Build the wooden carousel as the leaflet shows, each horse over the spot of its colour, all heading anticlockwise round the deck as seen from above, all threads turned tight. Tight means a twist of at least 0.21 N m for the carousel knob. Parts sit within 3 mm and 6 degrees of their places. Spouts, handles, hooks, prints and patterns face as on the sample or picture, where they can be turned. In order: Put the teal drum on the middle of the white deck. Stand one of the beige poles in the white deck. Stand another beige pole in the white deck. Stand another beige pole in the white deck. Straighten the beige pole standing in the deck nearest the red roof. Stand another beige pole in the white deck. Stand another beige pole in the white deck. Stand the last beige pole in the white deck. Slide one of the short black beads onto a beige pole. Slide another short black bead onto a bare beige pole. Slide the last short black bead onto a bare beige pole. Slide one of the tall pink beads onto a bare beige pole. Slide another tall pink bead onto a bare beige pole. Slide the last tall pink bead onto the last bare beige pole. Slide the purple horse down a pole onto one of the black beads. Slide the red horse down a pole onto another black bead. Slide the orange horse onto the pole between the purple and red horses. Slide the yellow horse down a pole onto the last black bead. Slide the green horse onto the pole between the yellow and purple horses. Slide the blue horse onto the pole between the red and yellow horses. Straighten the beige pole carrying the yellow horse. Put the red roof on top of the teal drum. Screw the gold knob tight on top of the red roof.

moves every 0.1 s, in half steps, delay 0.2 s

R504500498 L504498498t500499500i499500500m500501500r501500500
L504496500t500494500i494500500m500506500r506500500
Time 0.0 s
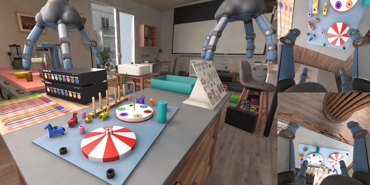C516 R579504376500600500411500455195t500390679i609500679m500609679r391500679e646460300 L440509375500600500589500545195t500610679i610500679m500390679r390500679e522453311

L502492500t500488500i488500500m500512500r512500500
L502492500t500489500i488500500m500512500r512500500
Lt500491500i489500500m500511500r511500500
Lt500494500i489500500m500511500r511500500
Lt500495500i489500500m500511500r511500500
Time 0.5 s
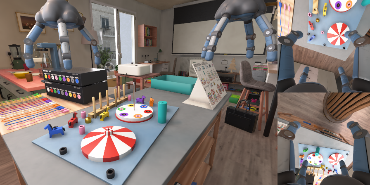C516 R579504376500600500411500455195t500390679i609500679m500609679r391500679e646460300 L440509375500600500589500545178t500599679i599500679m500401679r401500679e522453312

Lt500495500i489500500m500511500r511500500
L504496498t500493500i489500500m500511500r511500500
Lt500492500i489500500m500511500r511500500
Lt500491500i488500500m500512500r512500500
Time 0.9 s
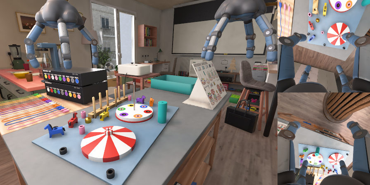C516 R579504376500600500411500455195t500390679i609500679m500609679r391500679e646460300 L440509375500600500589500545158t500592679i586500679m500414679r414500679e522453312

Re513508522 Lt500491500i488500500m500512500r512500500
Re519512531 Lt500491500i488500500m500512500r512500500
R504498500 Lt500491500i488500500m500512500r512500500
Lt500491500i488500500m500512500r512500500
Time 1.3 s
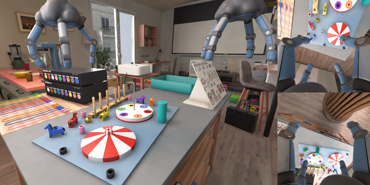C516 R579504376500600500411500455195t500390679i609500679m500609679r391500679e648461302 L440508375500600500589500545138t500583679i575500679m500425679r425500679e522453311

Lt500491500i488500500m500512500r512500500
Lt500489500i488500500m500512500r512500500
Lt500488500i488500500m500512500r512500500
Lt500488500i487500500m500513500r513500500
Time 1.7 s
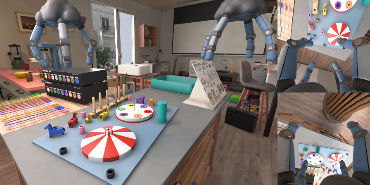C516 R579504376500600500411500455195t500390679i609500679m500609679r391500679e649462304 L440508375500600500589500545110t500570679i559500679m500441679r441500679e522453311

Lt500487500i487500500m500513500r513500500 B501500499
Lt500487500i494500500m500506500r506500500 B504498490
Lt500487500i494500500m500506500r506500500 B511494476
Lt500488500 B518489461
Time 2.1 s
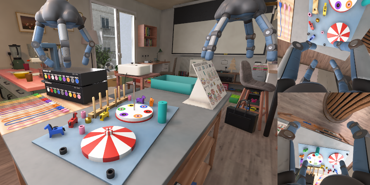C516 R579504376500600500411500455195t500390679i609500679m500609679r391500679e649462304 L440508375500600500589500545084t500558679i546500679m500454679r454500679e522453312

Lt500492497i485500495m500515495r515500495 B524486448
Lt500498500i499500500m500501500r501500500 B528483438
Lt500498500 B530481432
Li506500502m500494502r494500502 B530481430
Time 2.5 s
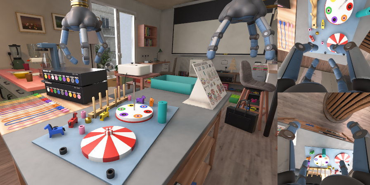C516 R587504385501600500407501463195t500390679i609500679m500609679r391500679e652462310 L448508396501600501593499537061t500542679i539500679m500461679r461500679e526453331

B529482433
B527484439
B522486449
B516490461
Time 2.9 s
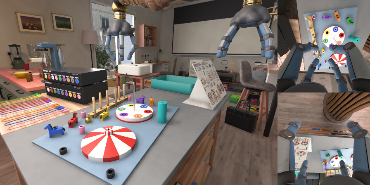C516 R614504411500600500401500486195t500390679i609500679m500609679r391500679e658462319 L482509454500600500599500515057t500539679i538500679m500462679r462500679e539453367

B510494477
hold
hold
hold
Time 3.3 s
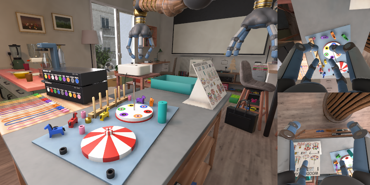C516 R630504420500600500400500498195t500390679i609500679m500609679r391500679e662461324 L504508478500600499600500502057t500539679i538500679m500461679r462500679e551453385

hold
hold
hold
hold
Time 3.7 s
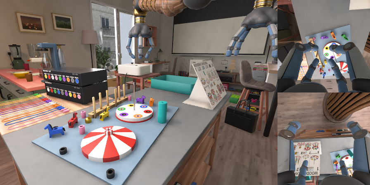C516 R629504418500600500400500498195t500390679i609500679m500609679r391500679e662461324 L503508477500600500600500503057t500538679i538500679m500461679r461500679e551453385

hold
hold
hold
hold
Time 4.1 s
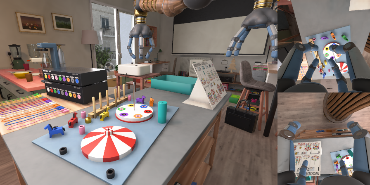C516 R630504420500600500400500498195t500390679i609500679m500609679r391500679e663462324 L504508479500600500600500502057t500538679i538500679m500461679r461500679e551453386

R504500498 Le513496514
Le525496519
Le527496521
Le527494519
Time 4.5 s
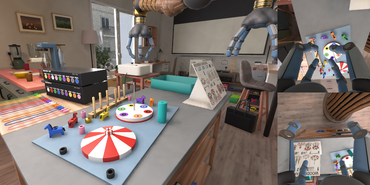C516 R630504419500600500400500498195t500390679i609500679m500609679r391500679e663462324 L503508478500600500600500503057t500538679i538500679m500461679r461500679e552453386

L502496498e527492521
Le527492521
Le527492521
Le527492523
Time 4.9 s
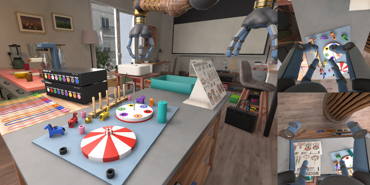C516 R630504420500600500400500498195t500390679i609500679m500609679r391500679e663461324 L504508478500600500600500502057t500538679i538500679m500461679r461500679e558452390

Le529490523
Le529488525
Le529486525
Le529484527
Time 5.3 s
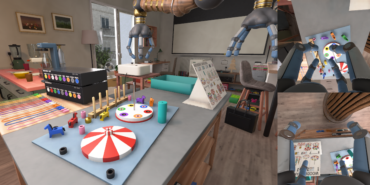C516 R630504419500600500400500498195t500390679i609500679m500609679r391500679e663462324 L504508478501600500600499503057t500538679i538500679m500461679r461500679e564451394

Le529482529
Le529482529
Le529480531
Le529476531
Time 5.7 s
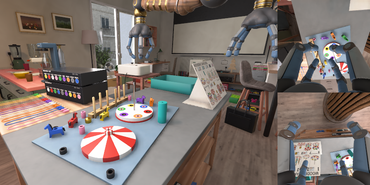C516 R630504419500600500400500498195t500390679i609500679m500609679r391500679e663462324 L504508478501600500600499502057t500538679i538500679m500461679r461500679e571448399

Le529474533
Le529472533
Le529470535
Le527466537
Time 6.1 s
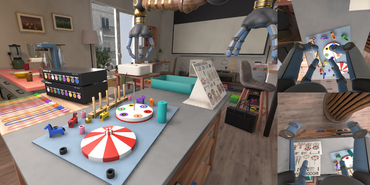C516 R630504419500600500400500498195t500390679i609500679m500609679r391500679e663462324 L504508478501600500600499503057t500538679i538500679m500461679r461500679e578444405

Le525464537
Le525462537
Le523460537
Le521456537
